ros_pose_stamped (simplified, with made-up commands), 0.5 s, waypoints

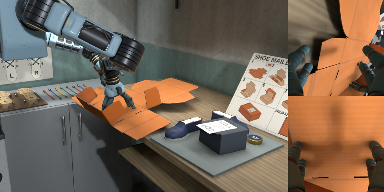R 413 -60 890, 20 1 -98, 98 3 20, 112, tips 19 -66 132, 19 65 131, -19 66 131, -19 -66 131. L 541 208 941, 32 -70 -64, 13 -64 76, 91, tips 19 53 131, 19 -53 131, -19 -53 131, -19 53 131. Base. Camera -213 -1202 1376, 53 79 -31, 84 -55 1
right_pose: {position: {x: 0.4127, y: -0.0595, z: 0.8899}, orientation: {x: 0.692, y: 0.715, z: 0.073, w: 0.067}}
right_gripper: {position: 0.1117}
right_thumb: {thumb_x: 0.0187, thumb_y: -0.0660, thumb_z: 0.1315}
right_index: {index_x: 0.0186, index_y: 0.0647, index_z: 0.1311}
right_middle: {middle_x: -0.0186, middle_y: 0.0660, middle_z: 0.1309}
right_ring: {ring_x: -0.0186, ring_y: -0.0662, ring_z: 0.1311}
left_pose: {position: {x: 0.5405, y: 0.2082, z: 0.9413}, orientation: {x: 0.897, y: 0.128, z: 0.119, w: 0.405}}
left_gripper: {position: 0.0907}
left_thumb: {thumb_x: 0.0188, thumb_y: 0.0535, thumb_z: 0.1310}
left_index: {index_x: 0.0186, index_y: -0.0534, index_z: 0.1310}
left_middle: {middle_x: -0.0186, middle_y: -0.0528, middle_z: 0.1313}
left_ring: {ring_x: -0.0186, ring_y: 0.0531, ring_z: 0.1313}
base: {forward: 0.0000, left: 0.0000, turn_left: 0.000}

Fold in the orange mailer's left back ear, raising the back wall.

right_pose: {position: {x: 0.4141, y: -0.0598, z: 0.8833}, orientation: {x: 0.691, y: 0.713, z: 0.086, w: 0.081}}
right_gripper: {position: 0.0998}
right_thumb: {thumb_x: 0.0191, thumb_y: -0.0630, thumb_z: 0.1318}
right_index: {index_x: 0.0186, index_y: 0.0623, index_z: 0.1325}
right_middle: {middle_x: -0.0186, middle_y: 0.0635, middle_z: 0.1320}
right_ring: {ring_x: -0.0186, ring_y: -0.0595, ring_z: 0.1332}
left_pose: {position: {x: 0.5682, y: 0.1961, z: 0.9277}, orientation: {x: 0.872, y: 0.226, z: 0.108, w: 0.421}}
left_gripper: {position: 0.0908}
left_thumb: {thumb_x: 0.0188, thumb_y: 0.0536, thumb_z: 0.1311}
left_index: {index_x: 0.0186, index_y: -0.0532, index_z: 0.1310}
left_ring: {ring_x: -0.0186, ring_y: 0.0538, ring_z: 0.1311}
base: {forward: -0.0001, left: -0.0001, turn_left: 0.000}
